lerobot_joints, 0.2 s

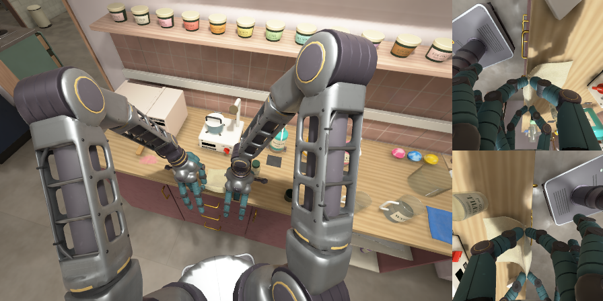R joints -8 38 -7 133 -66 18 -90, 492 -163 87, 4 -2 -100, -92 39 -5, 1, tips 0 -25 230, 37 124 232, 0 4 233, -37 127 232. L joints -12 47 -10 114 17 26 148, 568 14 88, -9 -33 -94, 93 -37 4, 1, tips 0 20 231, 37 -123 232, 0 -9 234, -37 -141 225. Torso joints 263. Camera 50 -14 1058, 59 -11 -80, -19 -98 0
{"right_j1.pos": -8.2, "right_j2.pos": 38.2, "right_j3.pos": -7.3, "right_j4.pos": 132.7, "right_j5.pos": -66.5, "right_j6.pos": 18.1, "right_j7.pos": -89.7, "right_grip.pos": 0, "right_thumb_x.pos": 0.0, "right_thumb_y.pos": -24.9, "right_thumb_z.pos": 230.1, "right_index_x.pos": 36.8, "right_index_y.pos": 124.1, "right_index_z.pos": 232.3, "right_middle_x.pos": 0.0, "right_middle_y.pos": 4.1, "right_middle_z.pos": 232.7, "right_ring_x.pos": -36.8, "right_ring_y.pos": 126.8, "right_ring_z.pos": 231.6, "left_j1.pos": -11.9, "left_j2.pos": 47.4, "left_j3.pos": -10.3, "left_j4.pos": 113.6, "left_j5.pos": 16.8, "left_j6.pos": 25.6, "left_j7.pos": 147.5, "left_grip.pos": 0, "left_thumb_x.pos": 0.0, "left_thumb_y.pos": 20.0, "left_thumb_z.pos": 231.0, "left_index_x.pos": 36.8, "left_index_y.pos": -123.3, "left_index_z.pos": 232.3, "left_middle_x.pos": 0.0, "left_middle_y.pos": -8.8, "left_middle_z.pos": 234.1, "left_ring_x.pos": -36.8, "left_ring_y.pos": -140.5, "left_ring_z.pos": 225.3, "t1.pos": 263.4}

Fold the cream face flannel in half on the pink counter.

{"right_j1.pos": -7.6, "right_j2.pos": 37.9, "right_j3.pos": -6.4, "right_j4.pos": 132.9, "right_j5.pos": -65.5, "right_j6.pos": 18.7, "right_j7.pos": -90.7, "right_grip.pos": 0, "right_thumb_x.pos": 0.0, "right_thumb_y.pos": -5.0, "right_thumb_z.pos": 222.0, "right_index_x.pos": 36.9, "right_index_y.pos": 124.0, "right_index_z.pos": 232.4, "right_middle_x.pos": 0.0, "right_middle_y.pos": -27.3, "right_middle_z.pos": 214.4, "right_ring_x.pos": -36.9, "right_ring_y.pos": 124.9, "right_ring_z.pos": 232.0, "left_j1.pos": -12.1, "left_j2.pos": 47.2, "left_j3.pos": -10.5, "left_j4.pos": 113.9, "left_j5.pos": 16.7, "left_j6.pos": 26.1, "left_j7.pos": 147.6, "left_grip.pos": 0, "left_thumb_x.pos": 0.0, "left_thumb_y.pos": 11.1, "left_thumb_z.pos": 228.0, "left_index_x.pos": 36.9, "left_index_y.pos": -123.6, "left_index_z.pos": 232.1, "left_middle_x.pos": 0.0, "left_middle_y.pos": 7.1, "left_middle_z.pos": 227.1, "left_ring_x.pos": -36.9, "left_ring_y.pos": -141.8, "left_ring_z.pos": 224.8, "t1.pos": 263.4}
